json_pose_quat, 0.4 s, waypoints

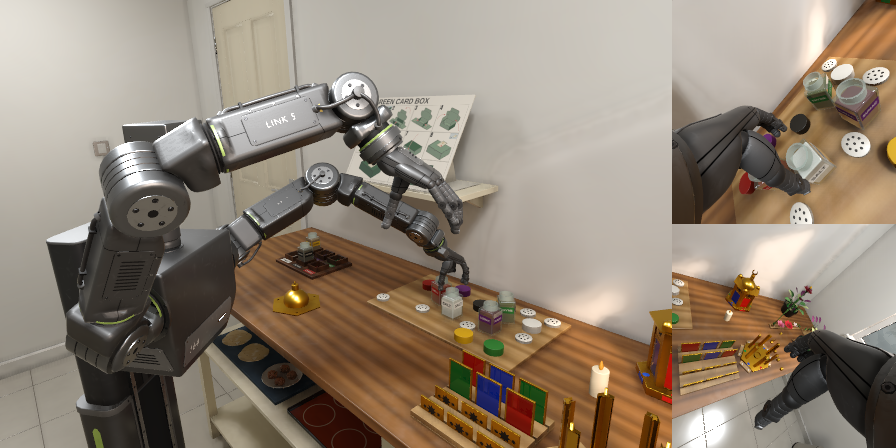R 568 -107 1299, 0 0 -100, 100 0 0, 81, tips 13 -10 103, 18 89 104, 3 90 105, -11 90 102, -24 88 86. L 635 417 968, -1 0 -100, -77 -63 1, 70, tips 13 2 105, 20 -80 106, 6 -81 105, -8 -34 55, -18 -32 50. Base. Camera 597 -741 1491, -23 93 -29, 97 22 -5
{"right": {"position": [0.568, -0.107, 1.299], "rotation": [0.000, 0.708, 0.707, -0.001], "gripper": 0.081, "thumb": [0.013, -0.010, 0.103], "index": [0.018, 0.089, 0.104], "middle": [0.003, 0.090, 0.105], "ring": [-0.011, 0.090, 0.102], "little": [-0.024, 0.088, 0.086]}, "left": {"position": [0.635, 0.417, 0.968], "rotation": [0.002, 0.903, -0.429, -0.004], "gripper": 0.070, "thumb": [0.013, 0.002, 0.105], "index": [0.020, -0.080, 0.106], "middle": [0.006, -0.081, 0.105], "ring": [-0.008, -0.034, 0.055], "little": [-0.018, -0.032, 0.050]}, "base": [0.000, 0.000, 0.000]}

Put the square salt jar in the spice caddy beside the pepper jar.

{"right": {"position": [0.567, -0.107, 1.299], "rotation": [0.000, 0.708, 0.707, 0.000]}, "left": {"position": [0.636, 0.417, 0.962], "rotation": [0.003, 0.905, -0.426, -0.001], "gripper": 0.068, "thumb": [0.013, 0.000, 0.105], "index": [0.020, -0.079, 0.106], "middle": [0.006, -0.078, 0.105], "little": [-0.018, -0.032, 0.049]}, "base": [0.000, 0.000, -0.001]}
